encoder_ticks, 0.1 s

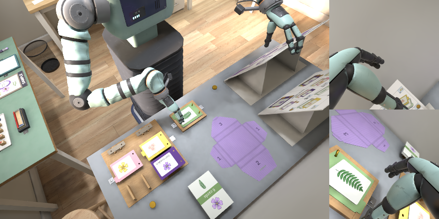R joints 26 36 -60 121 30 -97 106, 369 -86 74, 3 10 -99, 100 -1 3, 81, tips 13 -12 103, 18 91 103, 3 91 105. L joints 45 57 -21 125 63 -92 75, 525 210 390, 43 -6 -90, -89 14 -43, 81, tips 13 10 103, 18 -89 104, 3 -89 105. Torso joints 312. Base. Camera 714 -304 819, -45 22 -86, 57 82 -9
2347,2460,1363,3425,2395,946,3257,81,13,-12,103,18,91,103,3,91,105,2564,2694,1807,3471,2763,996,2896,81,13,10,103,18,-89,104,3,-89,105,312,0,0,2048

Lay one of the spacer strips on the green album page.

2303,2598,1383,3490,2376,1095,3237,81,13,-10,104,18,89,104,3,90,105,2565,2694,1807,3471,2764,995,2896,81,13,10,103,18,-89,104,3,-89,105,311,0,0,2048
